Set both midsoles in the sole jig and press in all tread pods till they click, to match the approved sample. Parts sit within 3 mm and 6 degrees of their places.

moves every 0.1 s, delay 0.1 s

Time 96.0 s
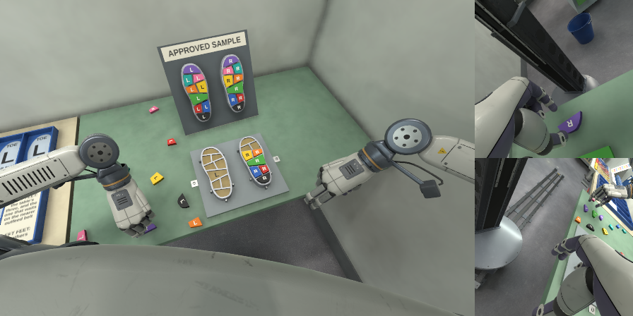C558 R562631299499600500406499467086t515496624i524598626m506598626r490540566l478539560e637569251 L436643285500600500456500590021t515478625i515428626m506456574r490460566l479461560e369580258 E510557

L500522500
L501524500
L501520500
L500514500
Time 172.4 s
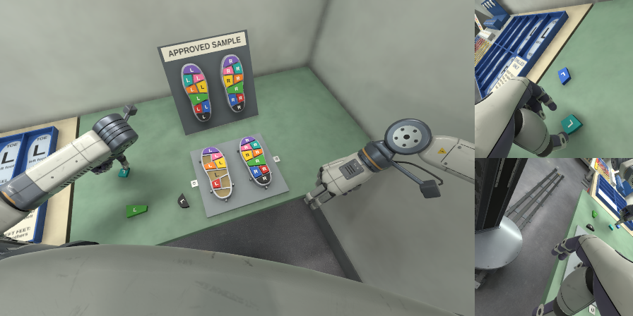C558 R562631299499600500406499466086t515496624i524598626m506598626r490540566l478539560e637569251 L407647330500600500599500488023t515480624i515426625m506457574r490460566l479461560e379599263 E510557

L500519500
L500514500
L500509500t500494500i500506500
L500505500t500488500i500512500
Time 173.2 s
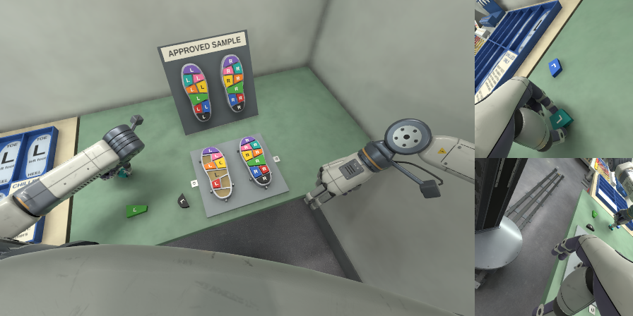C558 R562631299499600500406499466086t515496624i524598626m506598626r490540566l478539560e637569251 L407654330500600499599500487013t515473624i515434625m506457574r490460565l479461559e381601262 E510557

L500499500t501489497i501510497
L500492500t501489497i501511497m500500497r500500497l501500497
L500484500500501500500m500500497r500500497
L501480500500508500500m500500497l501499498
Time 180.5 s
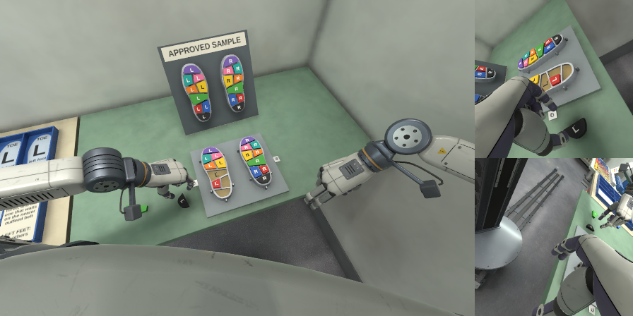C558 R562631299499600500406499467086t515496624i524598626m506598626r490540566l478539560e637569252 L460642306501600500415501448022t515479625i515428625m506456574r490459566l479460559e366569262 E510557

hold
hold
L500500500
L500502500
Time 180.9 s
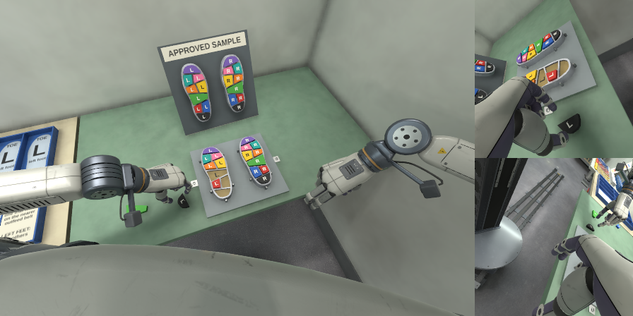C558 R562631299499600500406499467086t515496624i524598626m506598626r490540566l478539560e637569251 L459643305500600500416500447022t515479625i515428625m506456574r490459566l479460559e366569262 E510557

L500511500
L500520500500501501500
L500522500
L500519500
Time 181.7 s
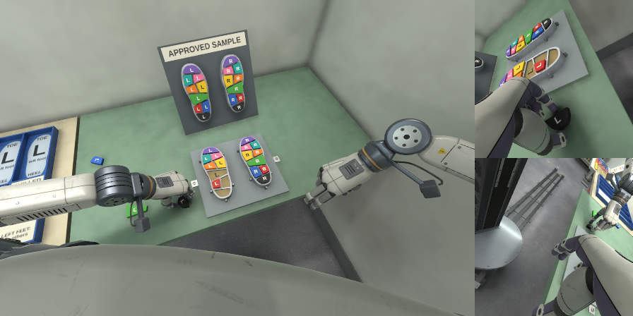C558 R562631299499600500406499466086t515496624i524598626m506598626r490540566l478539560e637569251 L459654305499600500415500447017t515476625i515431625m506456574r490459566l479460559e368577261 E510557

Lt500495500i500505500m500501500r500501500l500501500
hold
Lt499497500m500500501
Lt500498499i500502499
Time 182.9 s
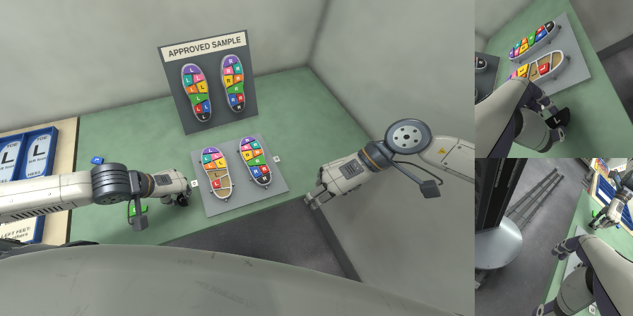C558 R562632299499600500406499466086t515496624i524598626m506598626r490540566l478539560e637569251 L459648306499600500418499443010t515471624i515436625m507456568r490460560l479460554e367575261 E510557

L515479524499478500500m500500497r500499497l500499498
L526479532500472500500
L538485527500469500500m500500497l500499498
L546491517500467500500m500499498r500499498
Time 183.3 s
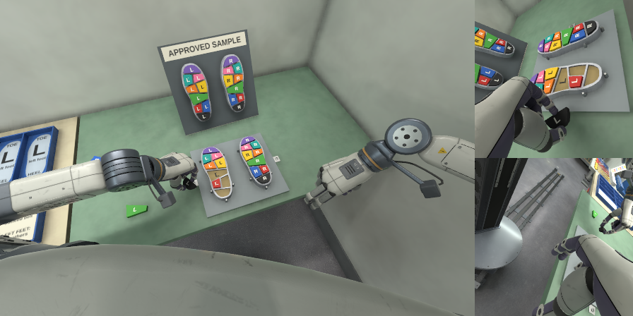C558 R562631299499600500406499466086t515496624i524598626m506598626r490540566l478539560e637569251 L469640317500600499445499417010t515471624i515436625m507456565r490459558l479459552e378595267 E510557

L547496500500466501500
L543499486500465501500
L534502479501467500500m500499499r499498499l500499499
L525506479501470500500
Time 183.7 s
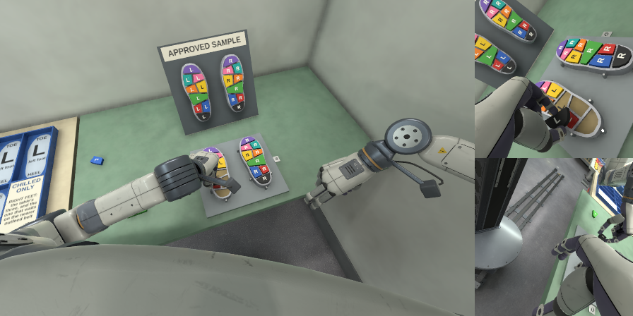C558 R562631299499600500406499466086t515496624i524598626m506598626r490540566l478539560e637569251 L487640314501600499491499400010t515471624i515436625m507455563r490458556l478459551e409623269 E510557

L515509486500478501500
L508509493500487501500
L503506498500494501500
hold
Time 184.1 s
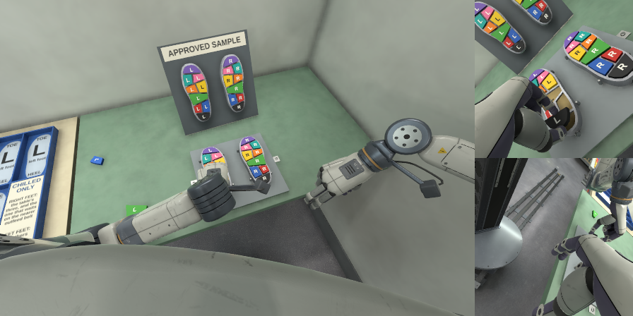C558 R562631299499600500406499466086t515496624i524598626m506598626r490540566l478539560e637569251 L491643310500600500514500401011t515471624i515436625m507455563r490457556l478458551e421629266 E510557

hold
hold
L499505501495501499500e497498502
L499509502491501498500e497498502
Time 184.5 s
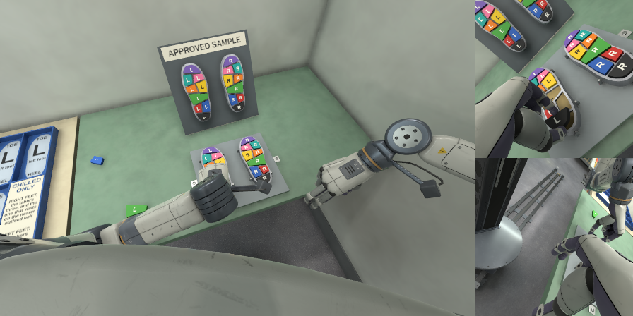C558 R562631299499600500406499466086t515496624i524598626m506598626r490540566l478539560e637569251 L491644310500600497514497401011t515471624i515436625m507455563r490457556l478458551e421629266 E510557

L499510502
L500508500
L500505499499500500500
L500503500
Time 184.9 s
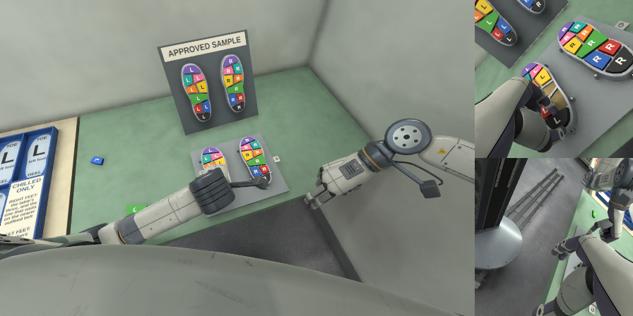C558 R562632299499600500406499467086t515496624i524598626m506598626r490540566l478539560e637569251 L491647310502600492513492401011t515471624i515436625m507455563r490457556l478458551e420629266 E510557

L499502501
L499502502t500492498i501507499
Lt500497499i500502500
Lt500501500i500498500
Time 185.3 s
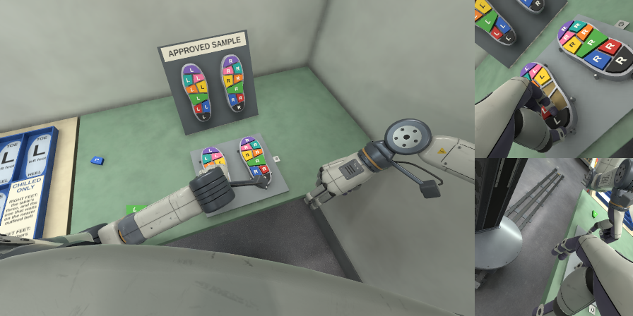C558 R562632299499600500406499467086t515496624i524598626m506598626r490540566l478539560e637569252 L491647311502600491513491401012t515473625i515437624m507455563r490457556l478458551e420629266 E510557

Lt500502500i500495500
hold
hold
L500500500
L500495500i499495501
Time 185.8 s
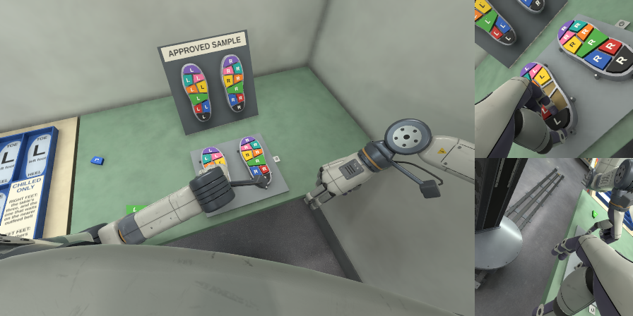C558 R562631299499600500406499466086t515496624i524598626m506598626r490540566l478539560e637569252 L491647311502600491513491401015t515475625i516436624m507455563r490457556l478458551e420629266 E510557

L500490501502500500500i499495502
L498490504508500501500t500501500i499498501m500500501
L497493507514500502500m500501505r500501502l500501501
L496496508516500503500m500501506r500502506l501502505
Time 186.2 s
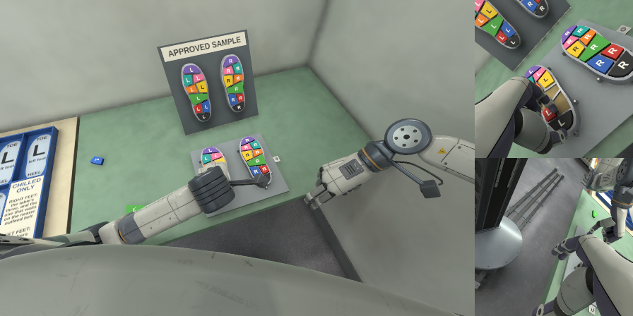C558 R562631299499600500406499466086t515496624i524598626m506598626r490540566l478539560e637569251 L490644311501600496513496401017t515475624i515431625m507455563r490457556l478458551e420629267 E510557

L496501508514500503500t500501500m499500506r500502505l500502504
L498508506508500501500m499499504r500503505l501502506
L499513502503500500500m500500502r500502503
L500515500m500500502r500501503l501500504
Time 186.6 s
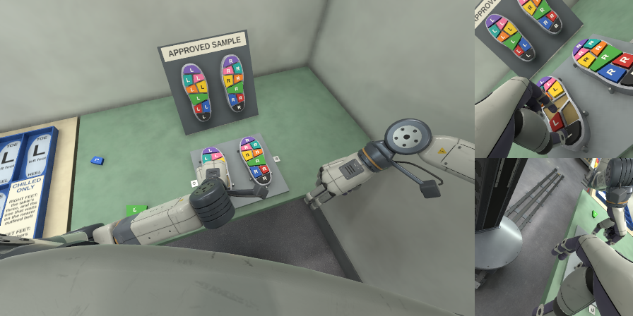C558 R562631299499600500406499466086t515496624i524598626m506598626r490540566l478539560e637569251 L489644315498599515513515402018t515476624i515431625m506455569r490460561l478461556e416627266 E510557

L499519500m500500502e494499497
L499519502m500500502
Lt502505502m500500502r500499501
Lt502507503r500499501
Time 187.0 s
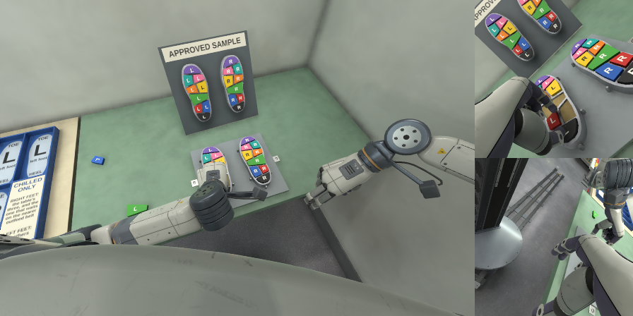C558 R562632299499600500406499466086t515496624i524598626m506598626r490540566l478539560e637569253 L490645316500599515513515402013t513471622i515431625m506456572r490461564l479461559e415627267 E510557

Lt503507503m500500502r500499501
L498516504t503508503
L498504504t504509503m500501501
L496492504t504517503i500494500
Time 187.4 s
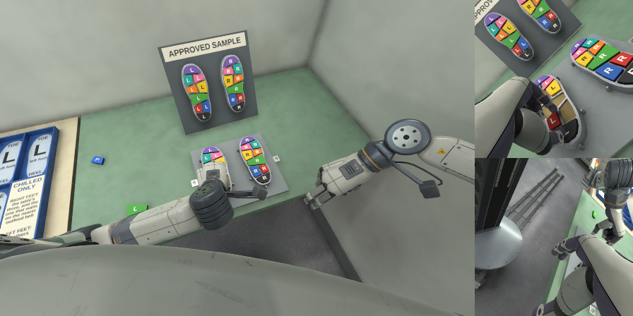C558 R562631299499600500406499466086t515496624i524598626m506598626r490540566l478539560e637569253 L489645316499599514513514402014t514472623i515431625m506456574r490460565l479461560e415627267 E510557

L488487505501496501500t503521502i500491500
L477487506500491500500t500511500
L460492509499485500500t498500499e482492497
L447496513498481500500t498495499e473488494
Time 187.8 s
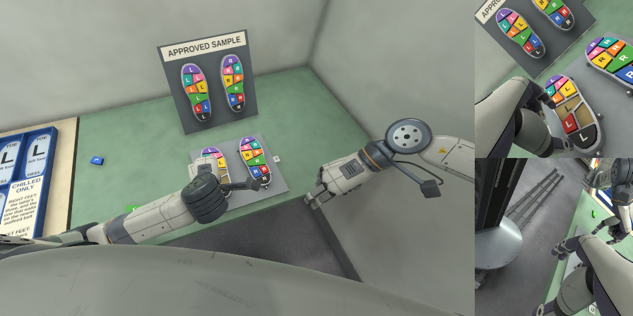C558 R562631299499600500406499467086t515496624i524598626m506598626r490540566l478539560e637569252 L479640318497599513525514404035t517490625i515422625m506457574r490460566l479461560e412626266 E510557

L440499516498479499500e470486490
L440500516498479499500e471486488
L440500515498479499500e473486488
L441499515498479499500e476485489
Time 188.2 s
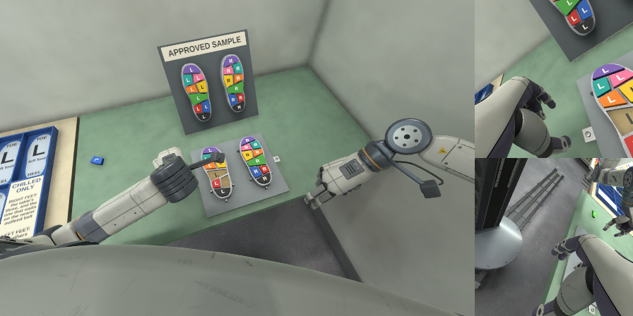C558 R562631299499600500406499467086t515496624i524598626m506598626r490540566l478539560e637569251 L454640324495600509553510416032t516486625i515422625m506457574r490460566l479461560e400620261 E510557

L440500515498479499500e478485490
L440500516498479499500e481486490
L440501515498479499500e484488491
L440500515499479499500e487490493
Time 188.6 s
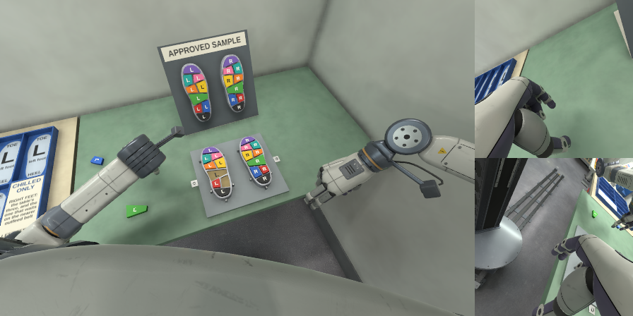C558 R562632299499600500406499467086t515496624i524598626m506598626r490540566l478539560e637569251 L428640330496600504577506436032t516486625i515422625m506457574r490460566l479461560e391614256 E510557

L441500515499480499500e489492496
L441500515499479499500e492492499
L441500515499479499500e494493502
L441500515499480498500e496494505
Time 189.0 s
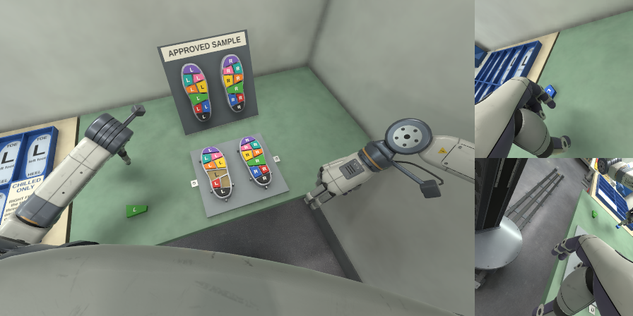C558 R562631299499600500406499467086t515496624i524598626m506598626r490540566l478539560e637569251 L402640337498600501593503463032t516486625i515422625m506457574r490460566l479461560e387610256 E510557

L444502513499481498500e497496507
L450505512500482499500e499497509
L466507509500487500500
L482508505500492500500
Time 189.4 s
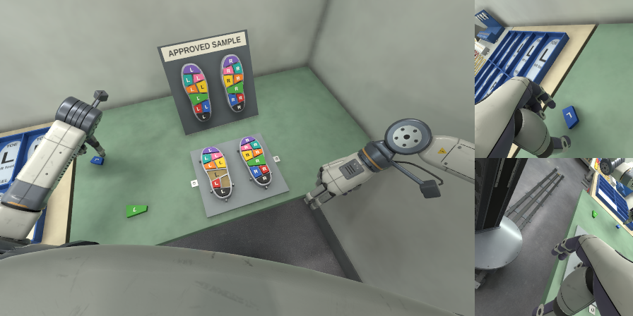C558 R562631299499600500406499467086t515496624i524598626m506598626r490540566l478539560e637569251 L382642342501600500599499487032t516486625i515422625m506457574r490460566l479461560e387609259 E510557

L493506502
hold
hold
hold
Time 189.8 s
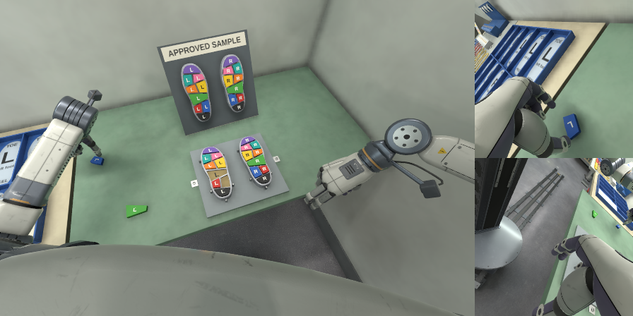C558 R562631299499600500406499467086t515496624i524598626m506598626r490540566l478539560e637569251 L380643342501600500600499490032t516486625i515422625m506457574r490460566l479461560e387609259 E510557

L501510501
L501520501500499500500
L501523501
L500519500
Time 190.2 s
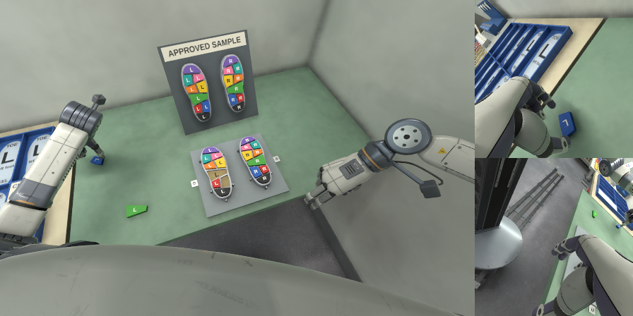C558 R562631299499600500406499466086t515496624i524598626m506598626r490540566l478539560e637569251 L380648342500600500600500491032t516486625i515422625m506457574r490460566l479461560e388611259 E510557

L500514500
L500510500t499494500i500506500
L500505500t499488500i500512500
hold
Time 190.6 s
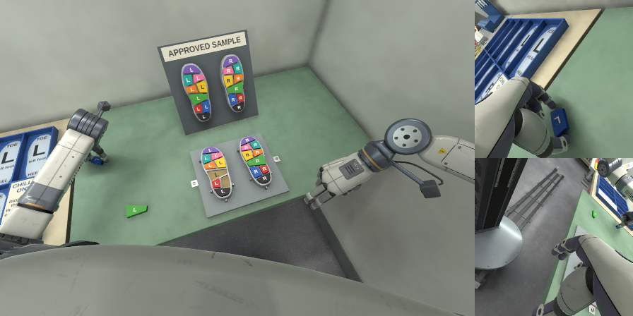C558 R562631299499600500406499466086t515496624i524598626m506598626r490540566l478539560e637569251 L380654342500600500600500491028t515483625i515425625m506457574r490460566l479461560e390612258 E510557

Lt500495500i500506500
Lt501497499i501504499
Lt501493498i502508498m500500498r500500498l500500498
Lt501488497i502512497m500500497r500500497
Lm500500497l501500497
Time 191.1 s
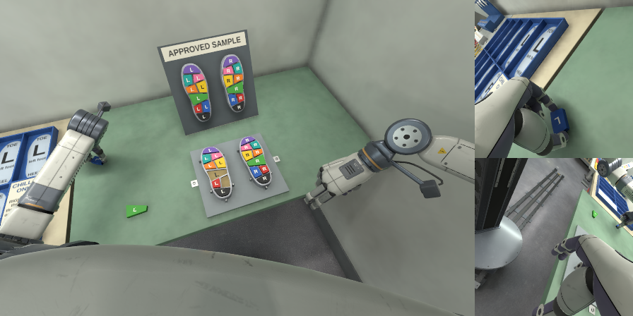C558 R562631299499600500406499466086t515496624i524598626m506598626r490540566l478539560e637569251 L380654342500600500600500491020t515478624i515430625m507457572r490460564l479461558e390613258 E510557

L500499500t501487497i501512497m500500497r500500497
L500492500m500500497r500500497l501499498
L500484500500502500500m500500497l500500498
L502480500500509500500m500500497r500500497l500500498
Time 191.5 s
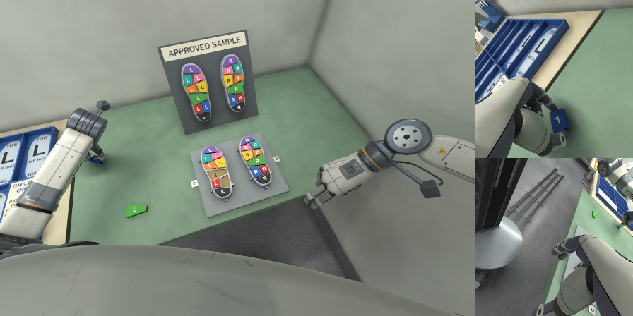C558 R562631299499600500406499466086t515496624i524598626m506598626r490540566l478539560e637569251 L380651342500600500599500490019t515478624i515430625m507457568r490460561l479460555e389612258 E510557

L506479499500518500500e482485488
L516478496500529500500m500500497r500499497l500499498e477479480
L526478494500538500500
L535484493500541500500
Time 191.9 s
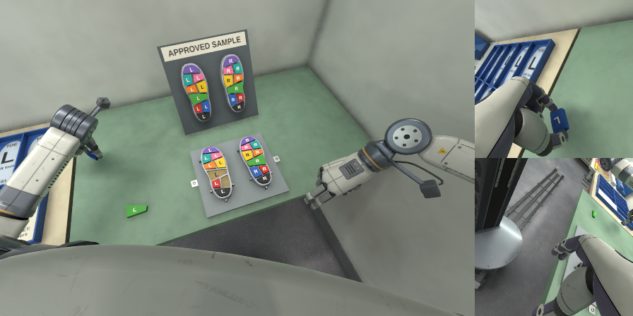C558 R562631299499600500406499466086t515496624i524598626m506598626r490540566l478539560e637569251 L385643341500600500591500459019t515478624i515430625m507457565r490459558l479460553e383606253 E510557

L539491492500542500500m500499498r500499499l500499498
L540497492500542499500e484478477
L540499492500543499500e485476482
L541500491500543499500m500499499r500499499e486476488
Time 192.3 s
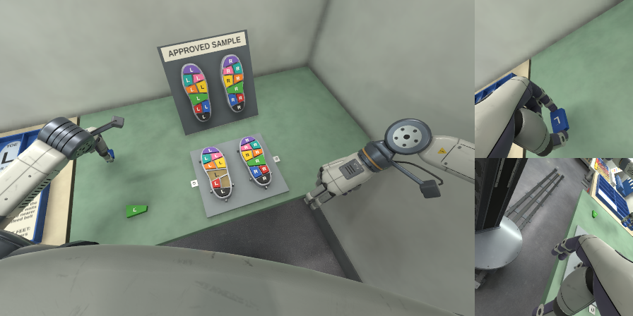C558 R562632299499600500406499467086t515496624i524598626m506598626r490540566l478539560e637569251 L404639338499600499543500410020t515478624i515430625m507456563r490458557l478458551e374595242 E510557

L541501491500542499500e486474494
L540500492501541499500e486471503
L541500492500542499500e486467512
L541501492500543499500e486462522
